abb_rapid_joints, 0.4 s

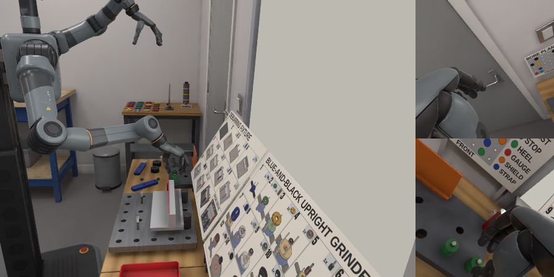R joints -2 46 -25 108 8 -60 57, 524 -337 892, 1 -1 -100, 95 -30 1, 31, tips 17 23 123, 26 71 125, 6 71 125, -13 41 67. L joints 101 57 -54 96 -100 99 -121, 512 33 1384, 0 0 -100, -100 0 0, 96, tips 17 13 122, 29 -106 123, 6 -107 125, -18 -107 121. Torso joints 779. Base. Camera 159 -1385 1412, 41 85 -32, 91 -42 4
T_ROB_R: MoveAbsJ [-2.4,46.1,-24.6,108.0,8.4,-60.4,56.7], vmax, fine, tool0;
T_ROB_R: g_MoveTo 31.3;
T_ROB_R: Set_thumb [16.8,22.8,123.4];
T_ROB_R: Set_index [25.7,70.7,124.9];
T_ROB_R: Set_middle [5.6,70.6,124.6];
T_ROB_R: Set_ring [-13.1,40.6,66.5];
T_ROB_L: MoveAbsJ [100.8,57.0,-53.7,96.4,-100.3,98.8,-120.7], vmax, fine, tool0;
T_ROB_L: g_MoveTo 96.0;
T_ROB_L: Set_thumb [16.9,12.7,121.9];
T_ROB_L: Set_index [29.1,-106.0,123.5];
T_ROB_L: Set_middle [5.6,-106.9,124.6];
T_ROB_L: Set_ring [-18.0,-107.0,121.0];
Set_torso [779.3];
Set_base [0.0,0.0,0.0];

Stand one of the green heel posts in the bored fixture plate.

T_ROB_R: MoveAbsJ [-2.0,44.9,-26.8,103.7,6.7,-57.2,57.8], vmax, fine, tool0;
T_ROB_R: g_MoveTo 22.8;
T_ROB_R: Set_thumb [17.3,30.1,122.6];
T_ROB_R: Set_index [25.5,66.2,124.0];
T_ROB_R: Set_middle [5.6,66.8,123.8];
T_ROB_R: Set_ring [-13.1,40.0,65.3];
